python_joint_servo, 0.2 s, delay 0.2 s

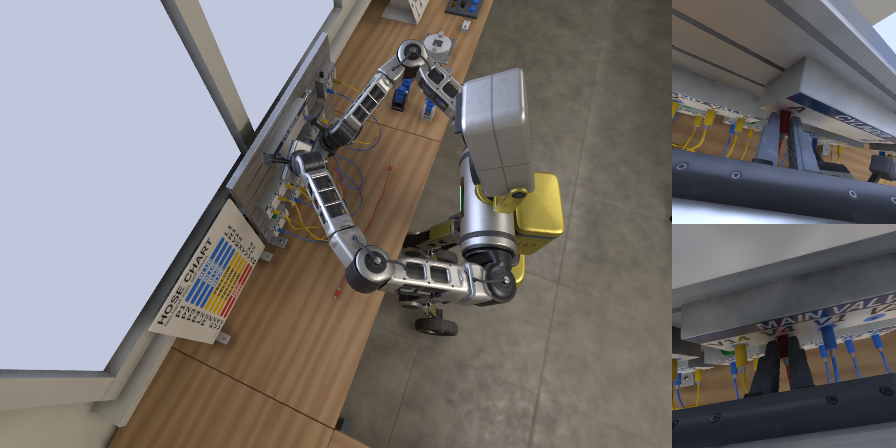R joints 112 39 -118 102 -117 66 -94, 577 -210 203, 62 -16 -77, -25 -97 0, 12. L joints 110 9 -98 69 -86 49 -122, 609 -85 328, 54 -48 -70, -23 -88 42, 11. Torso joints 363. Base. Camera 329 456 1155, 11 -39 -91, -99 -14 -6
right.servo_j([1.956, 0.685, -2.052, 1.776, -2.040, 1.149, -1.645])
right.gripper.move(0.012)
left.servo_j([1.913, 0.159, -1.710, 1.197, -1.506, 0.861, -2.121])
left.gripper.move(0.011)
torso.move(0.363)
base.move(0.000, 0.000, 0.000)

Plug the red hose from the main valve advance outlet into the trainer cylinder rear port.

right.servo_j([1.943, 0.672, -2.048, 1.727, -2.025, 1.133, -1.677])
right.gripper.move(0.000)
left.servo_j([1.896, 0.130, -1.702, 1.131, -1.490, 0.867, -2.166])
left.gripper.move(0.000)
base.move(-0.001, 0.000, 0.000)
